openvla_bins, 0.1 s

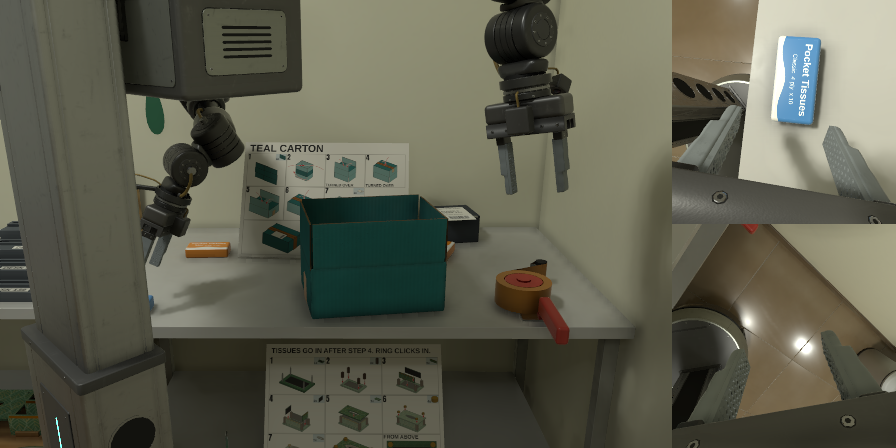R 286 -57 852, 16 97 18, 77 -1 -64, 63. L -368 77 1161, -39 91 15, 11 -11 99, 72. Base. Camera 517, -1 -96 -30

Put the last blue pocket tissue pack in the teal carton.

128 128 128 128 128 128 146 119 131 129 137 123 124 167 128 128 128
